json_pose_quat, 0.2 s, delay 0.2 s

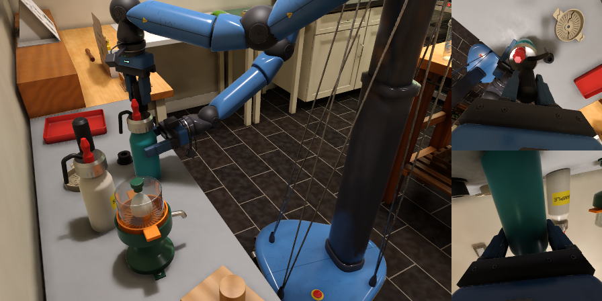R 643 -28 112, 95 31 -9, -31 95 0, 75. L 631 -56 246, 0 0 -100, 71 -71 0, 33. Base. Camera 635 835 640, -22 -80 -55, -96 27 -1
{"right": {"position": [0.643, -0.028, 0.112], "rotation": [0.667, -0.116, 0.728, 0.109], "gripper": 0.075}, "left": {"position": [0.631, -0.056, 0.246], "rotation": [0.000, 0.924, 0.383, 0.002], "gripper": 0.033}, "base": [0.000, 0.000, 0.000]}

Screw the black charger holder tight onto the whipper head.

{"right": {"position": [0.644, -0.027, 0.112], "rotation": [0.665, -0.119, 0.729, 0.107], "gripper": 0.065}, "left": {"position": [0.631, -0.056, 0.245], "rotation": [0.001, 1.000, -0.026, 0.002], "gripper": 0.001}}
